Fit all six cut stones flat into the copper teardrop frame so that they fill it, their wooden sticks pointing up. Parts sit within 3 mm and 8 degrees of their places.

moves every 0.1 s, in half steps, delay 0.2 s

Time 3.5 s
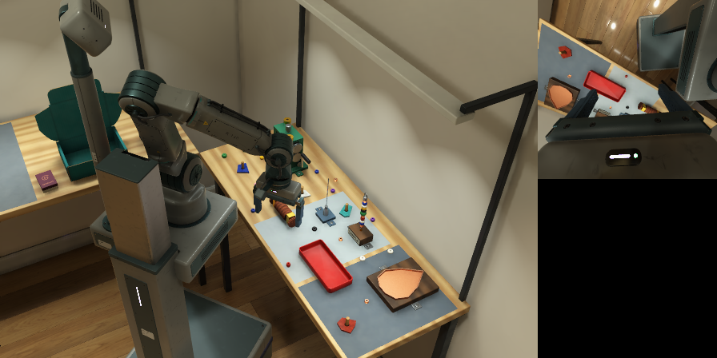C542 R503795541499600500410499544110e424699548

hold
B495500500
B482500500
B466500500
B453500500
B449500500
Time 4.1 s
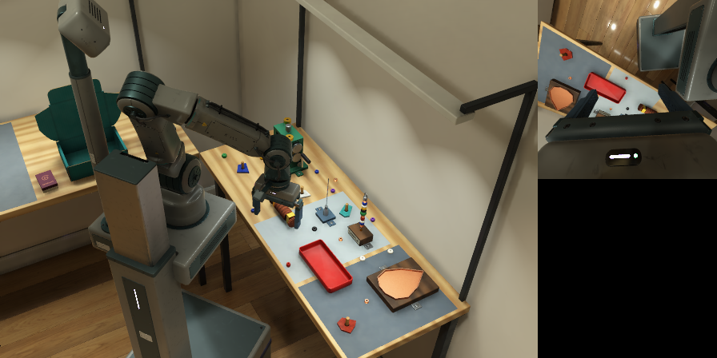C542 R500795536499600500410500544110e421699542

B452500500
B463500500
B479500500
hold
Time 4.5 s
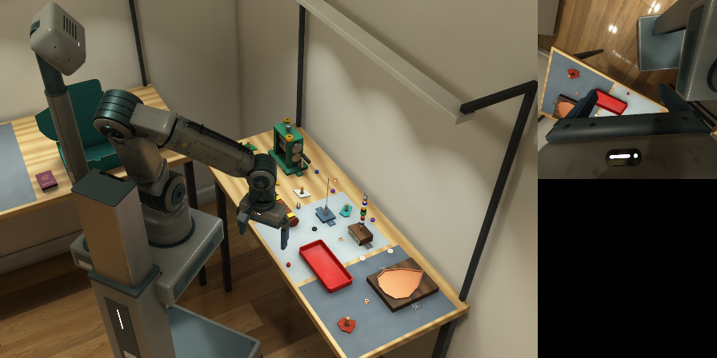C542 R491795518500600500410500544110e412699524

hold
hold
hold
hold
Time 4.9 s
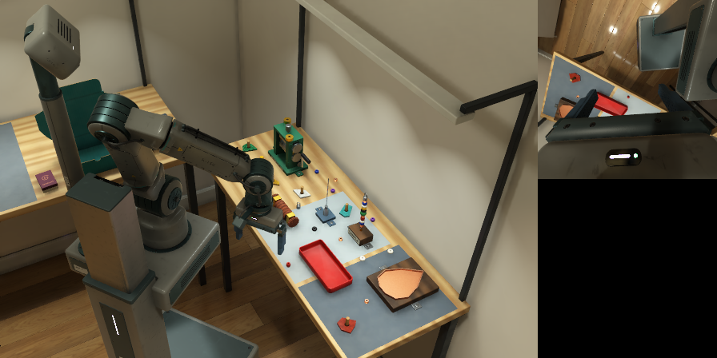C542 R491795517499600500410500544110e411699523

hold
R496506522500500500460
R491514545500498500460
R485522573498492501460
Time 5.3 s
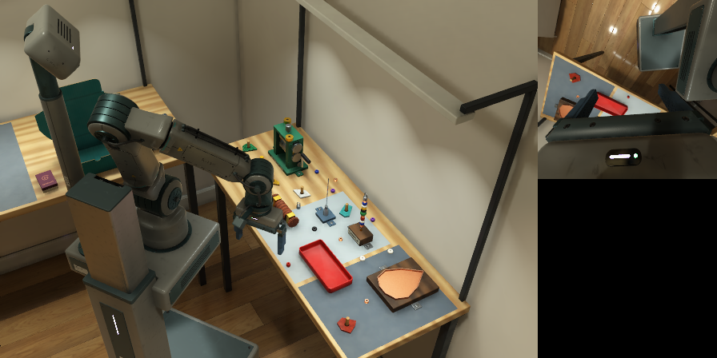C542 R490796519500600500410500544093e411699523

R483526591493486502467
R483530599491478504500
R485532599488472505500
R487532600486468505500
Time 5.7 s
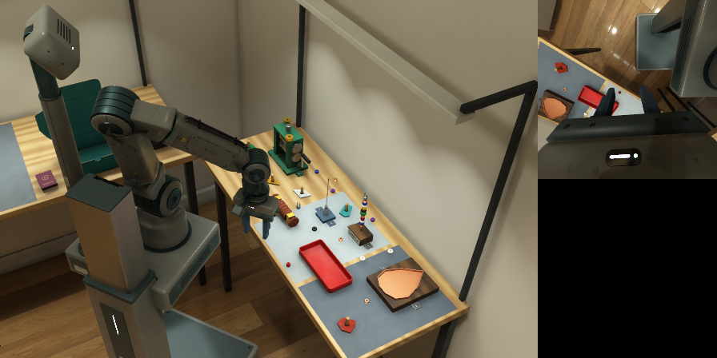C542 R486801538498600494405500533044e413696530

R489532598485466502500
R489532598485466502500
R490532596485466502500
R490532596485466500500
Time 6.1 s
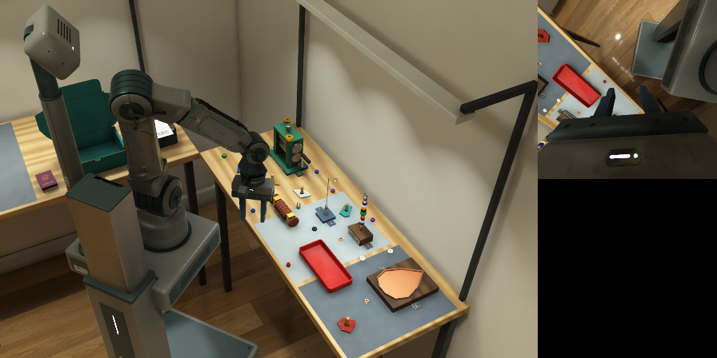C542 R484808558498598482400500509044e421693543

R488532596486466498500
R487530598488466499500
R489530600486466498500
R489532600486466497500
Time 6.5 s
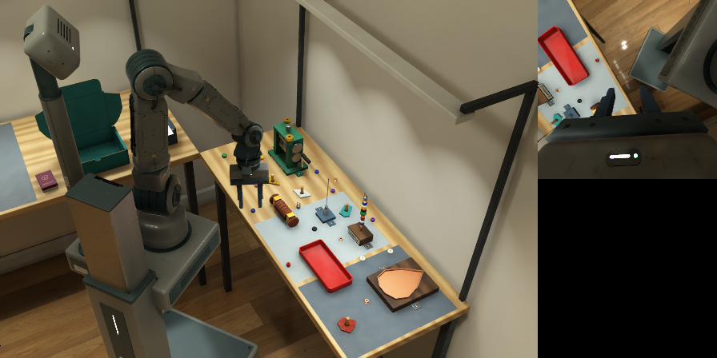C542 R482814575503596473401500487044e427692564

R485532599486466497500
R483530599487466495500e484524603
R482530601487468495500e477530599
R482530601489468495500e472534592
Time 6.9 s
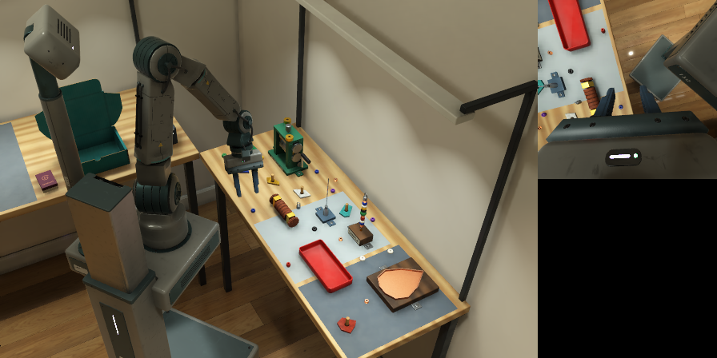C542 R478821598516592464408500461044e426696587

R481530598489468493500
R480528600489468493500
R478528602488468491500
R479528600490470491500
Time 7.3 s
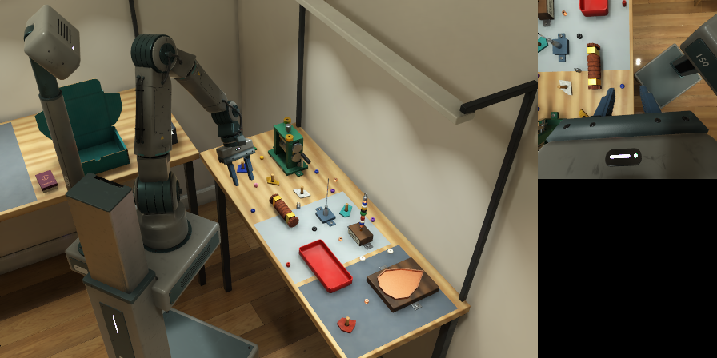C542 R475827617527588461418500443044e420704606

R477530599490470489500
R477530599490468489500
R474530601490468489500
R474528601492468490500
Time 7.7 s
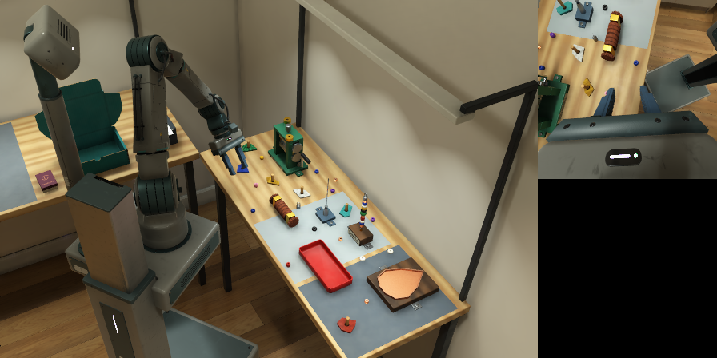C542 R470833638542582462433500426044e412714620

R475528599493466488500
R476530595493466486500
R477530589493466486500e447560538
R484526572495470486500
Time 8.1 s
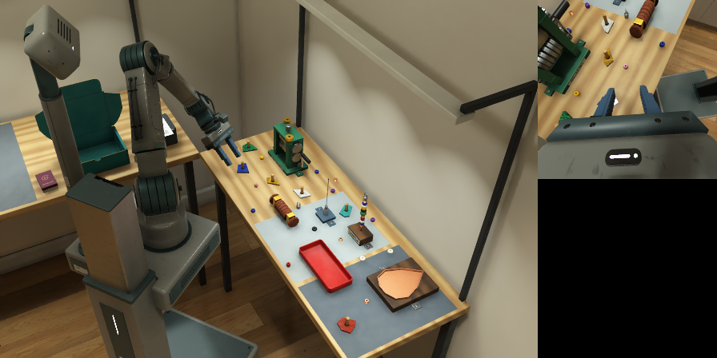C542 R465839658557576469452500412044e403725630

R490522553497474489500
R500518531498480491500
R506516516499488496500
R505510505500494498500
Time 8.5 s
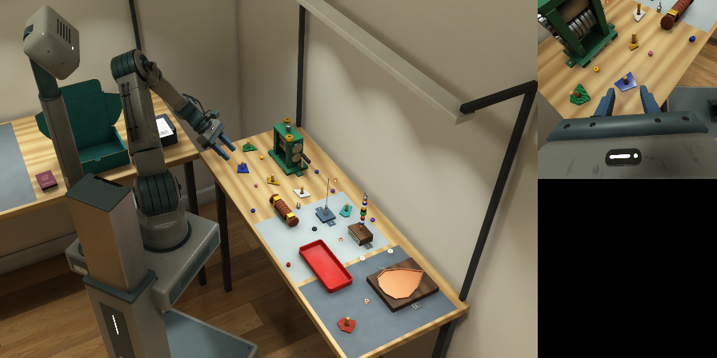C542 R463844670568570478469500405044e395735635

hold
hold
hold
R513508489
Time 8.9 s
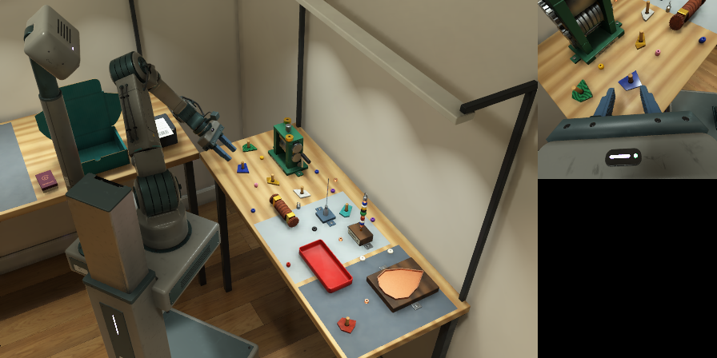C542 R463845671569569480472500404044e394736636

R526518480
R538528475
R542530480
R536526487
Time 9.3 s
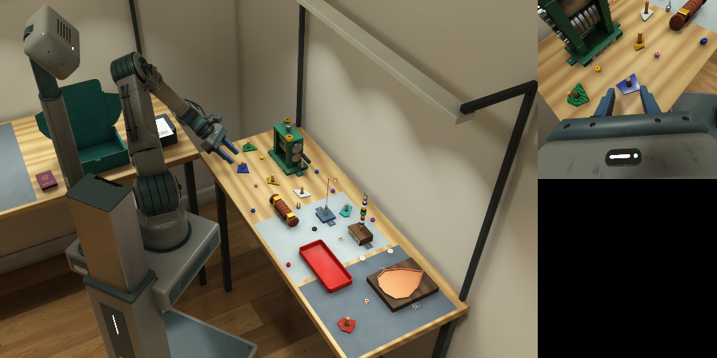C542 R468849668569569480472500404044e395738637

R525518490
R514508495
R504502499
hold
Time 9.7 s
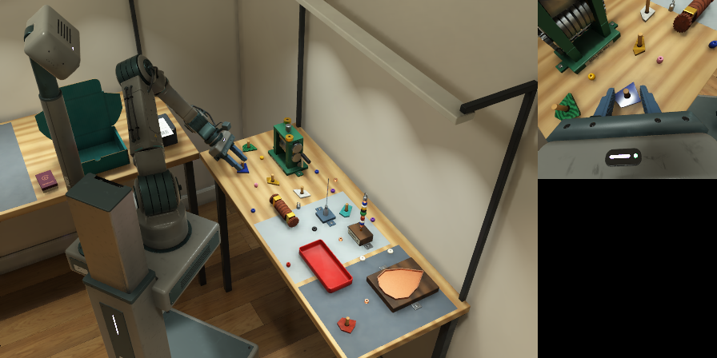C542 R474853666569570480472500404044e398741640

hold
R500500502500500500478
R501500502500500500460
R501500502500500500476
hold
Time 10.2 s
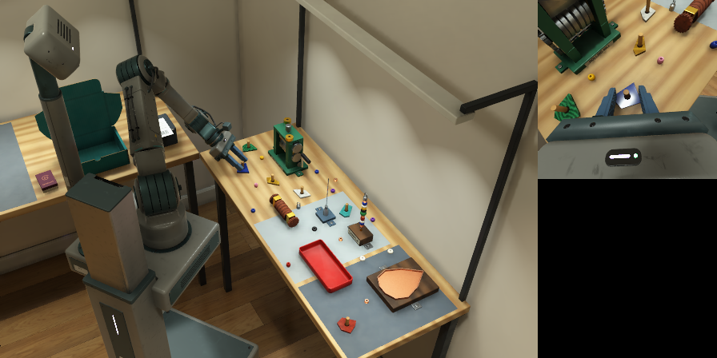C542 R474853666569570480472500404009e398741640

hold
R500496500
R502476499
R507450496
R524426488
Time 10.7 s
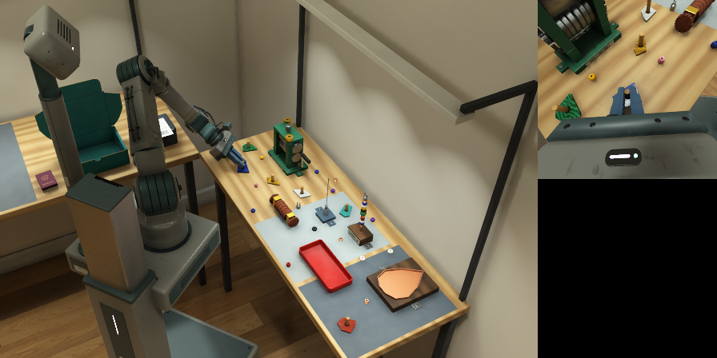C542 R474852666569570480472500404008e398739639

R543414476
R561416464498498500500
R573426457
R578434452500496500500e530454464
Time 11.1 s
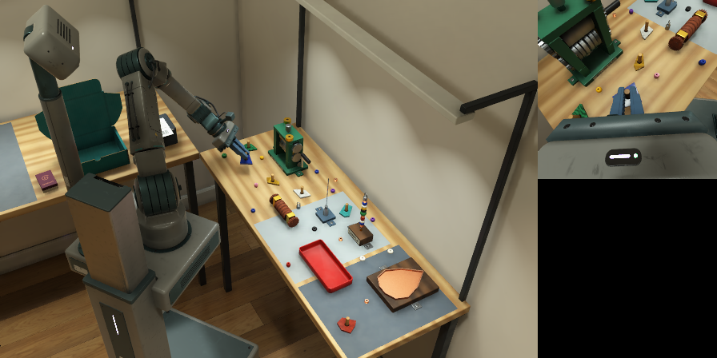C542 R480837663569570480472500404008e403727631

R582440447500496500500e530458464
R580444444500494498500e534460465
R583448443e538462464
R584450439500494500500e538466464
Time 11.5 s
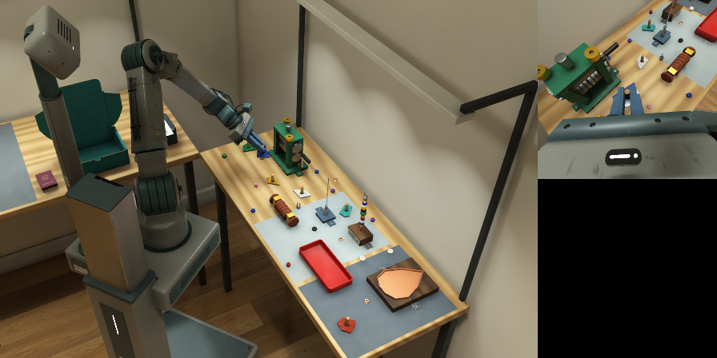C542 R496823653569570482475500403008e410717623

R582454436500494500500e538470464
R582456436500492498500
R583458435499492498500
R581462432498492500500
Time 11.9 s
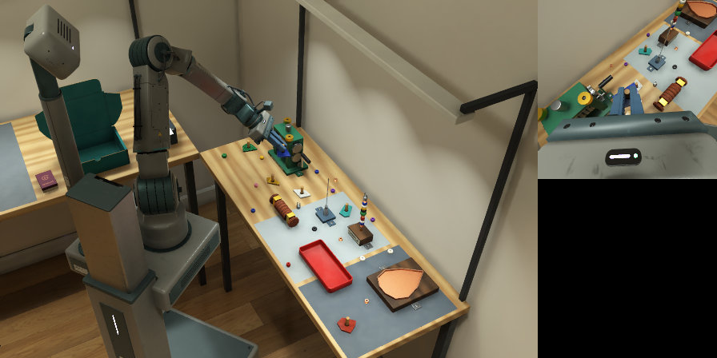C542 R513814640570570485479500402008e419710616

R580464430500492500500
R580466428500492500500
R580470428500490500500
R581474426500488500500
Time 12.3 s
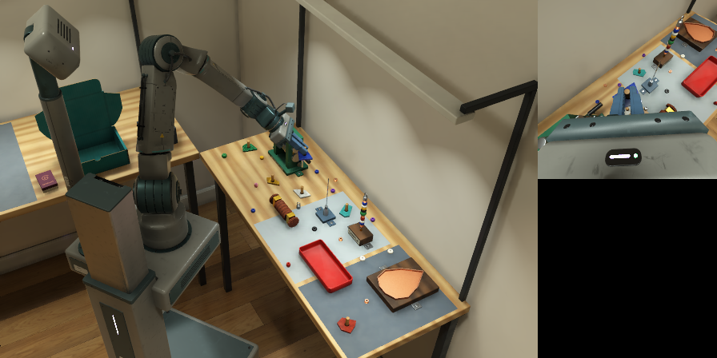C542 R532805624571570490486500401008e428706609

R581476426500488500500
R580478423500488500500
R578482423500486500500
R570488427500486500500
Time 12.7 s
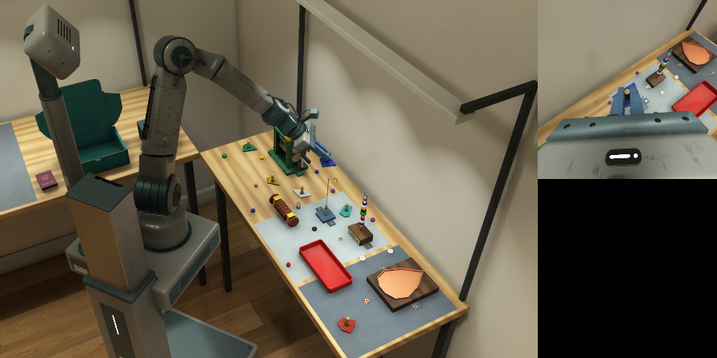C542 R547801611571570495493500400008e440703600

R562492435500486500500
R560494435500486500500
R567496424500484498500e561504439
R573500416500482500500e563514456
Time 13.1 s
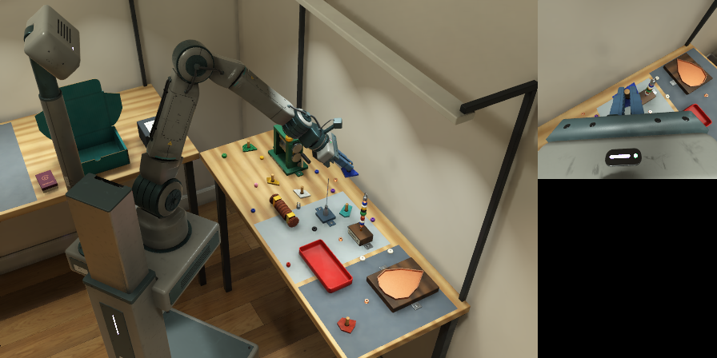C542 R563798595571570503505499400008e453702587

R571508417500478502500
R569514416500476500500
R567518414500474498500
R565524416500474500500
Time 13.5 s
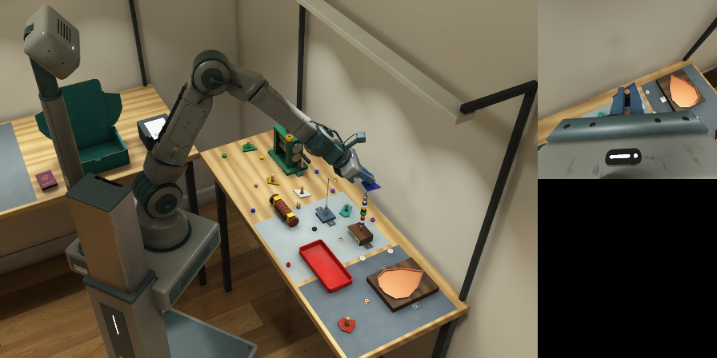C542 R576799580570571513518500402008e466707579

R561532416500472500500
R558540420500468500500
R555548421500466498500
R548558426500464498500
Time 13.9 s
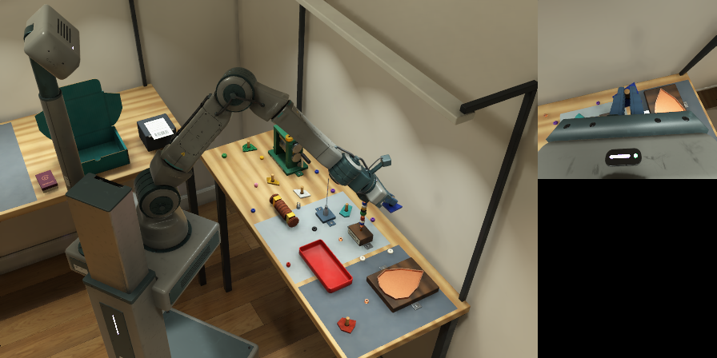C542 R589805562566570526537500407008e484718571

R542566432500462498500
R534574441500462498500
R527584451500462498500
R520586462500466498500
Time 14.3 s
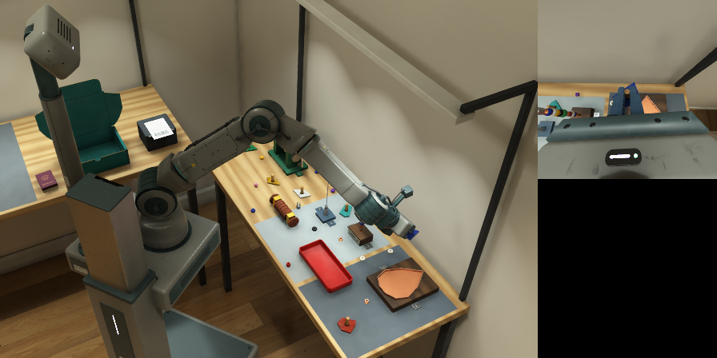C542 R599818547557570543560500420008e500736556

R512584476500476500500
R505574489500486500500
R501556496
R500534498
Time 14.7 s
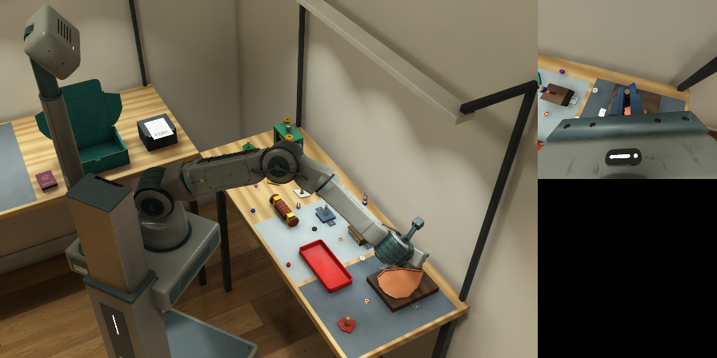C542 R603837540546570555577500436008e508756546

R500514500
hold
hold
hold
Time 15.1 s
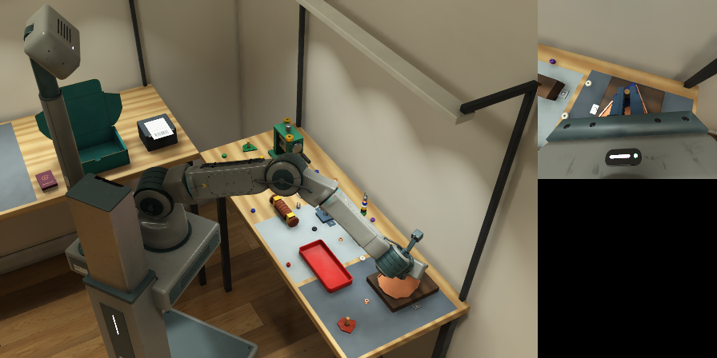C542 R603842540546569555577500436008e509759545

R499502496
R498506491
R499508489
R500508494
R500510498
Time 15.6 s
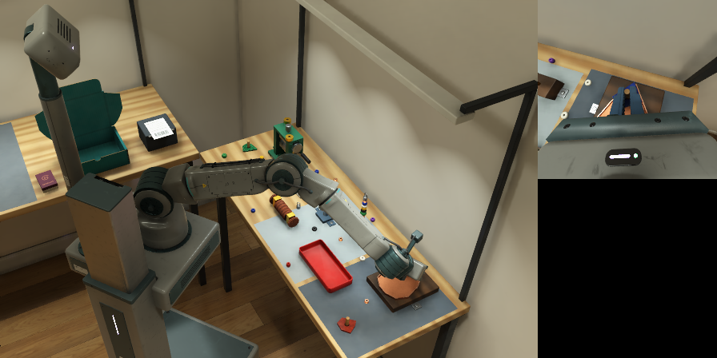C542 R603843539546569555577500436008e509760544

R500512500
R502510500
R501506502
R501508502
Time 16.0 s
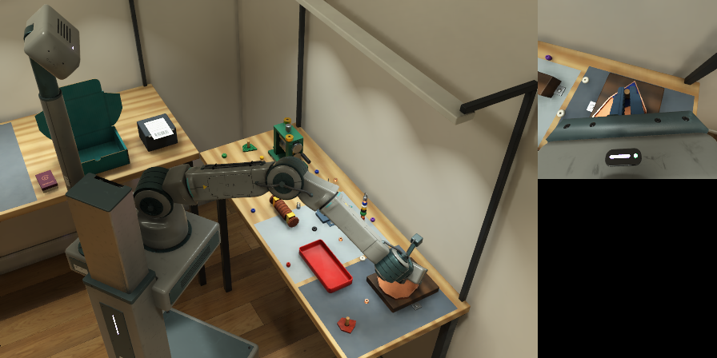C542 R603845538546569555577500436008e509761544

R500508502
R500506500
hold
hold
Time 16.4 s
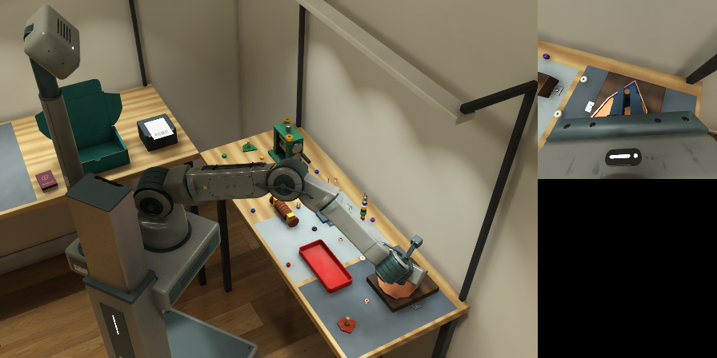C542 R603847539546569555577500436008e510762544

hold
R500500500500500500510
R500500500500500500508
hold
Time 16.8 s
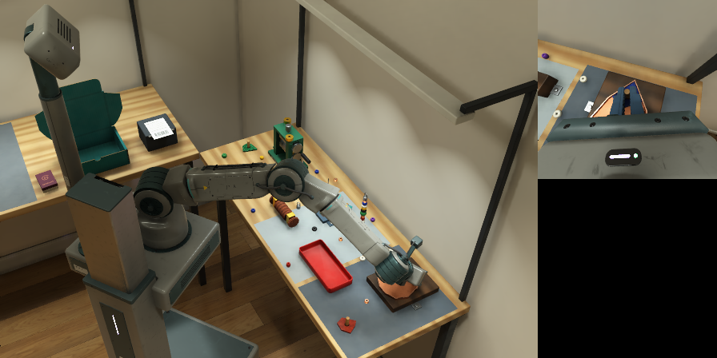C542 R603847539546569555577500436019e510762544

hold
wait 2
R491482494500504500500
R481464485500510500500
R460462469500520498500
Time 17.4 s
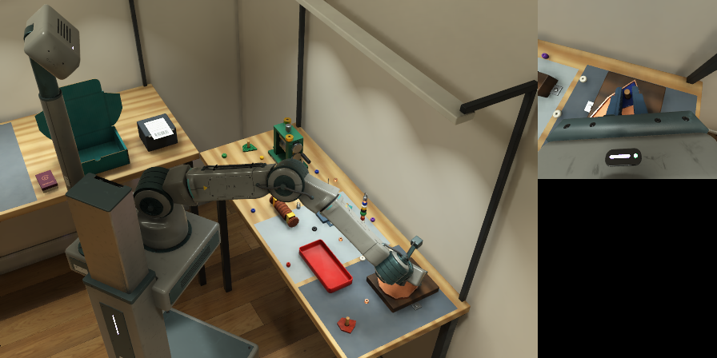C542 R603847538546569555577500436016e509761544

R439478457500530498500
R423492447500536500500
R413498445500536500500
R409500444500534500500
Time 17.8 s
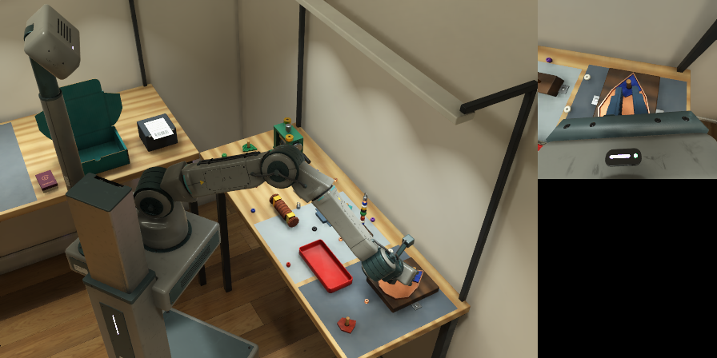C542 R591841530557569545562500422016e503745545

R407502443502532500500
R405502443502532500500
R405502443500532500500
R407500443500530502500
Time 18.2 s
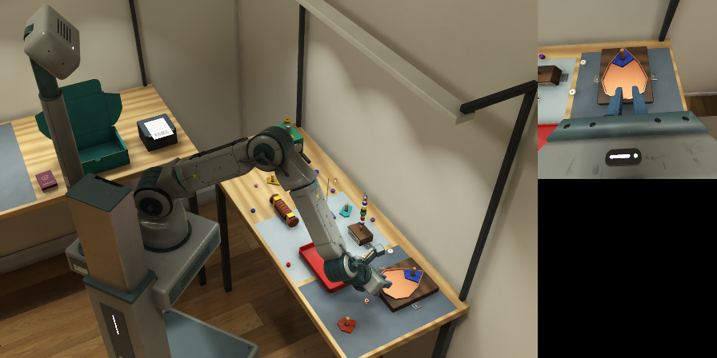C542 R572841518567568530541500409016e496733543

R407502443500530502500
R407504443500530502500
R411506446500530502500
R426510452500530502500
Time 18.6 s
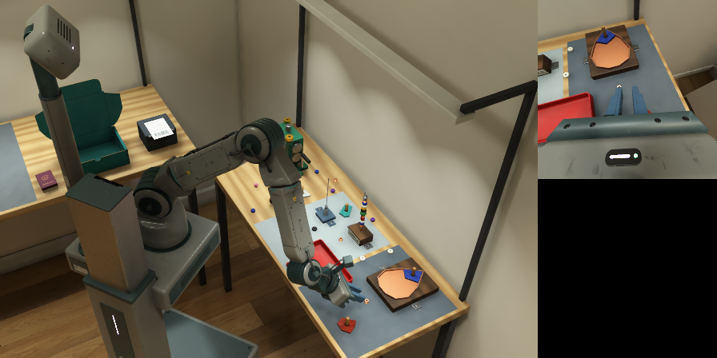C542 R555841508571569517523500403016e490726541

R444512461500528500527
R471516476500520500500
R493518488500510500500
R503512497500504502500
